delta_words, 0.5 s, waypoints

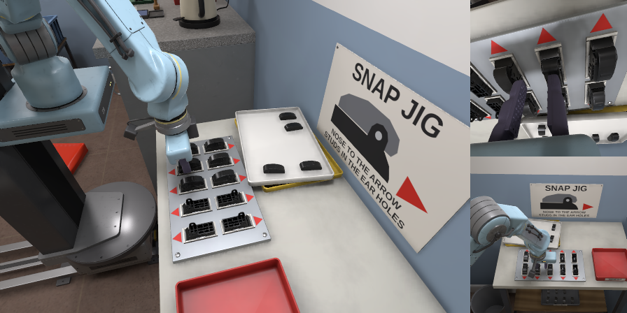R -121 389 423, 8 100 2, -23 0 97, 27. Camera 442, -1 68 74, 100 2 0

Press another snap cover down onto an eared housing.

R left 1 down 15 tipaway 0
